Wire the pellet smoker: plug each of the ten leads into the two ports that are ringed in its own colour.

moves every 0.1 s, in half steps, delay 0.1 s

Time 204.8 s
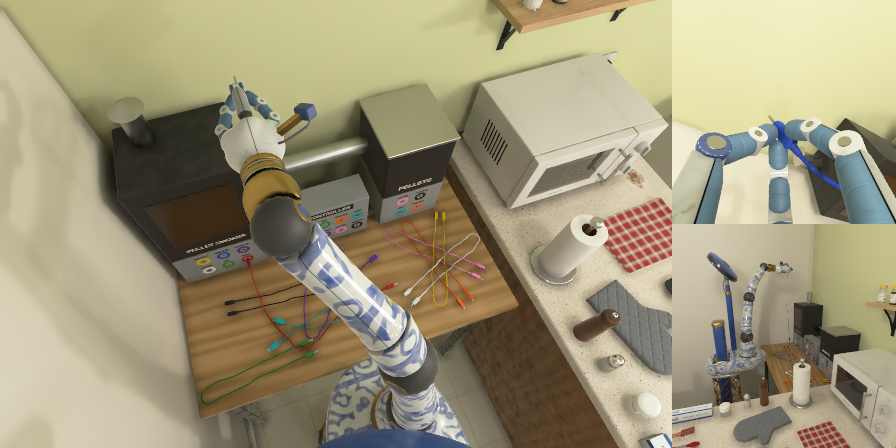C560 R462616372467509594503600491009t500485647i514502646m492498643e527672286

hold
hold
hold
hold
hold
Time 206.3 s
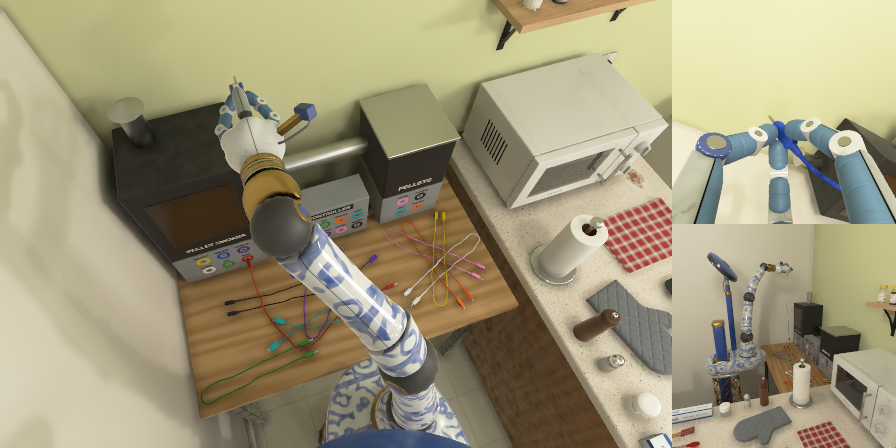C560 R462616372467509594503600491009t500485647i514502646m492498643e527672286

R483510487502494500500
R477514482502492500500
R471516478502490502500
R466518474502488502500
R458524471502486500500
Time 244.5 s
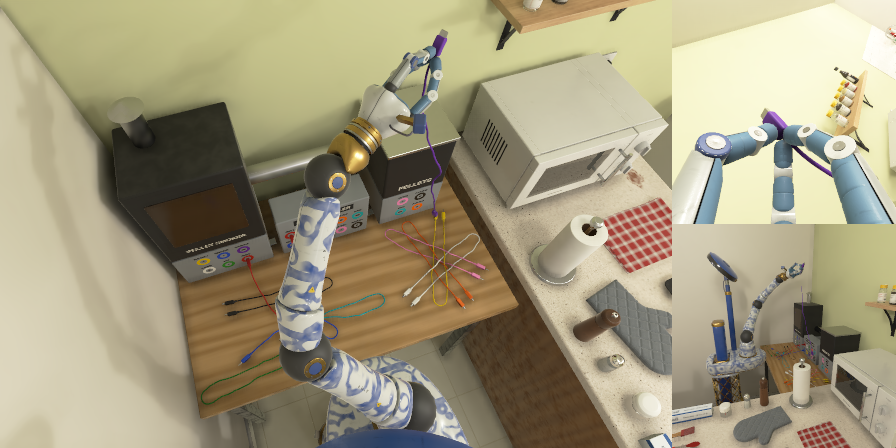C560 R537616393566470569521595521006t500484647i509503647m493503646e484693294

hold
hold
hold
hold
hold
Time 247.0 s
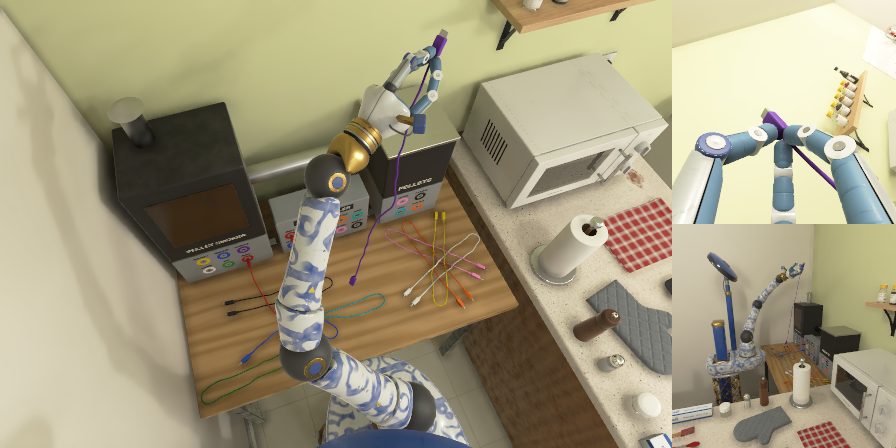C560 R537616393566470569521595521006t500484647i509503647m493503646e484693294

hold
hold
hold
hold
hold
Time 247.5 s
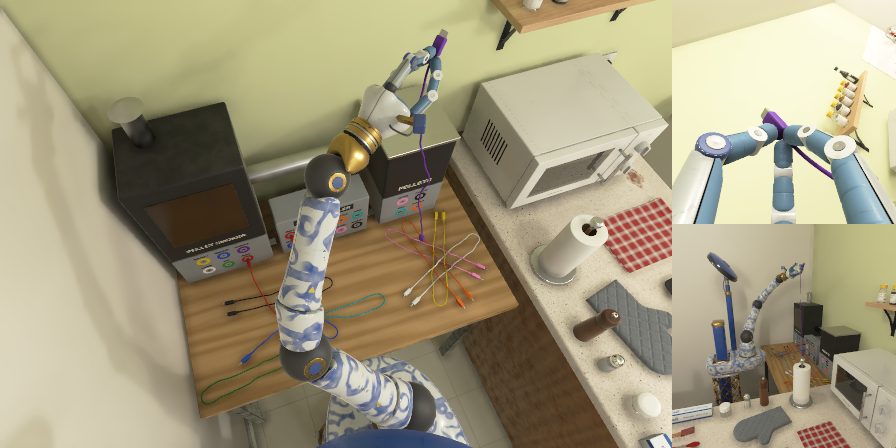C560 R537616393566470569521595521006t500484647i509503647m493503646e484693294

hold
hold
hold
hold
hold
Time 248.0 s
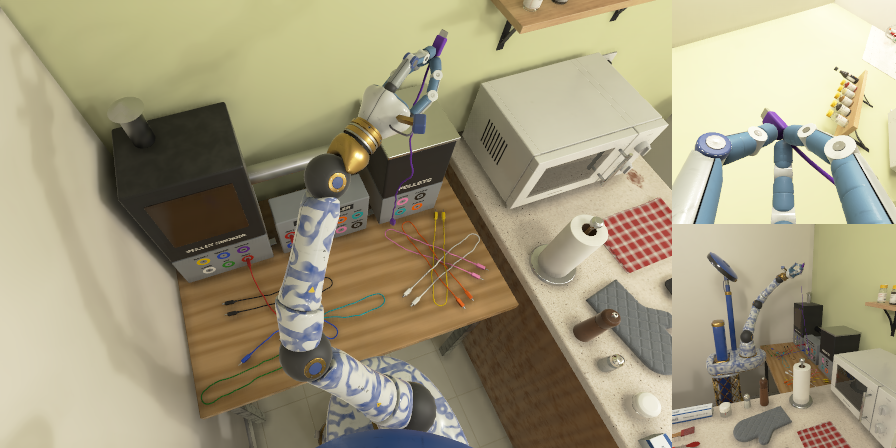C560 R537616393566470569521595521006t500484647i509503647m493503646e484693294

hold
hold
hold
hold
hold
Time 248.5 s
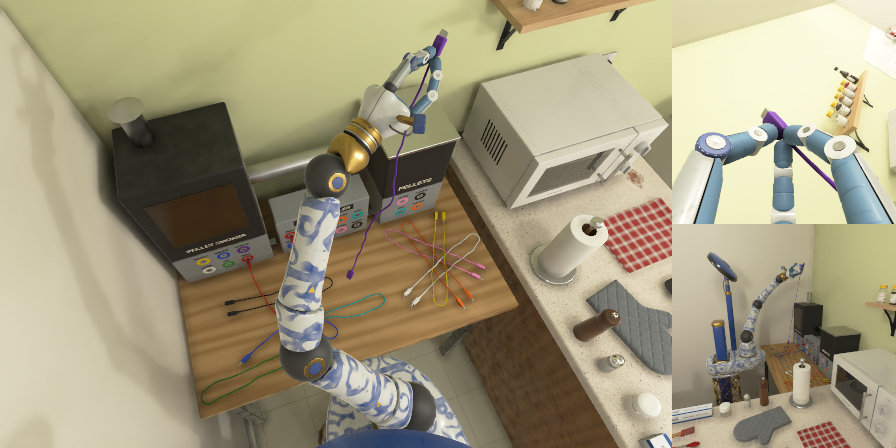C560 R537616393566470569521595521006t500484647i509503647m493503646e484693294

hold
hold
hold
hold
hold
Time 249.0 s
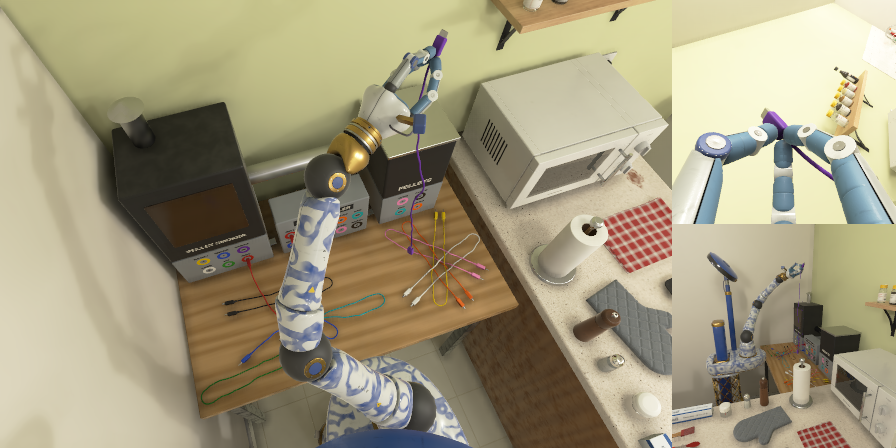C560 R537616393566470569521595521006t500484647i509503647m493503646e484693294

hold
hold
R504504502500498500500
R508510505500498502500
R512516505498496502500
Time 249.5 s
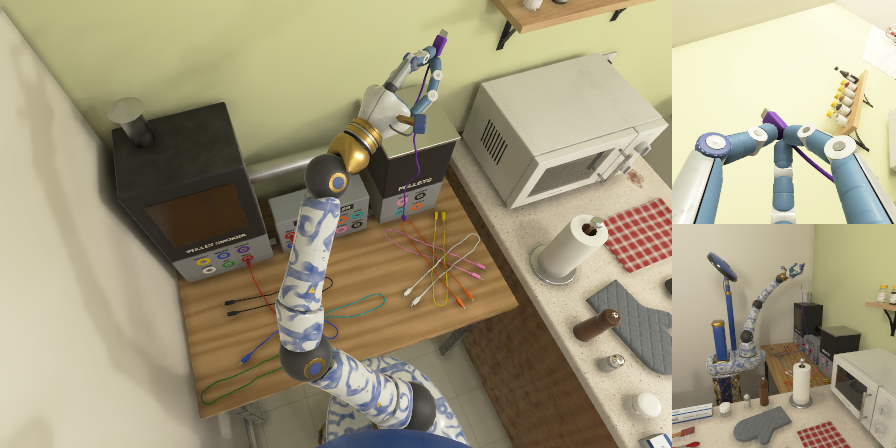C560 R538616393566470569521595522006t500484647i509503647m493503646e484693294

R514520507496496502500
R520526507496496504500
R523530510496494504500
R527538514496492506500
R531542514494492506500
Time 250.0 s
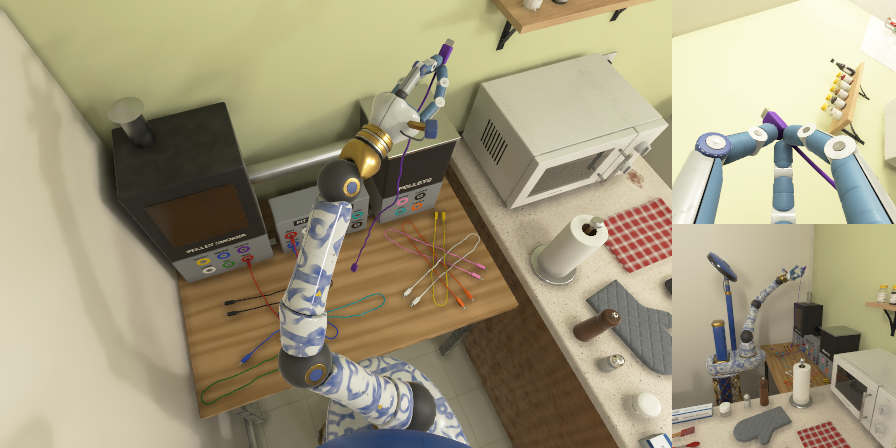C560 R542623395564474573517597520006t500484647i509503647m493503646e484693291

R535548516494492506500
R539552517494490506500
R539560519491490507500
R539566519490490507500
R527578520488488507500
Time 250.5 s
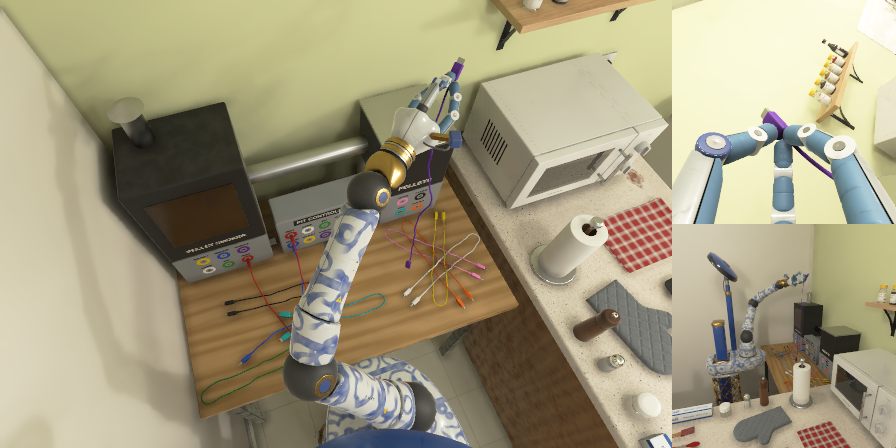C560 R551636400558481579511598515006t500484647i509503647m493503646e487689285

R511590517487488509500
R487596511485488509500
R464598506485488509500
R446592500485488509500
R432586496486488507500
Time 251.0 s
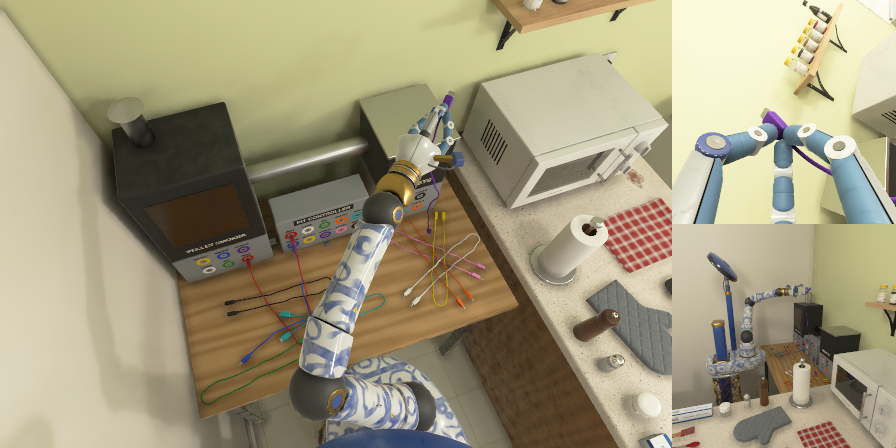C560 R551661404550495586502600505006t500484647i509503647m493503646e490687277

R424582493486488507500
R422578491486488507500
R422580491486488507500
R426582491486490505500
R430586493486490505500
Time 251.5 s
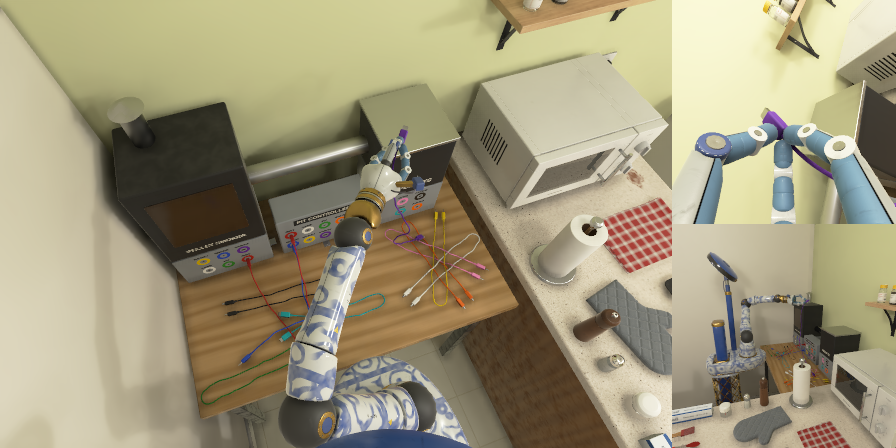C560 R531684402540508591497600492006t500484647i509503647m493503646e486691267

R434588494486488505500
R440592494484488507500
R444596494484488507500
R448598497482488507500
R452598497482488505500
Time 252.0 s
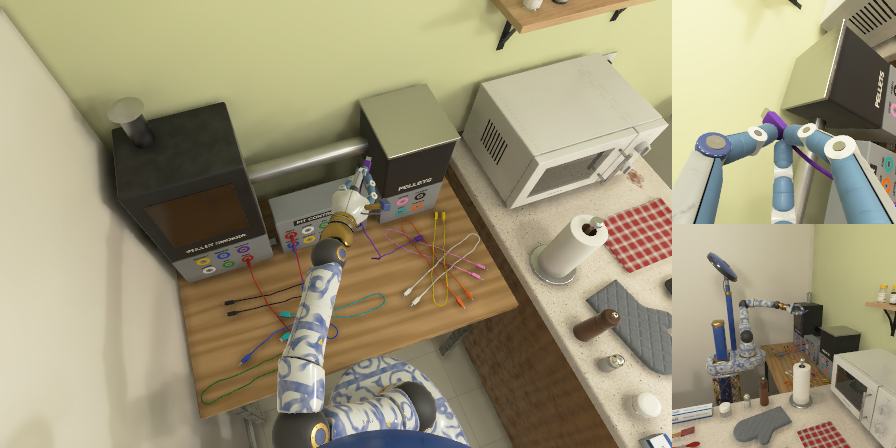C560 R513708400530522593493598479006t500484647i509503647m493503646e483694261

R458600495482488505500
R462604494482488505500
R466606492482488505500
R473606490482486505500
R477608486480486505500
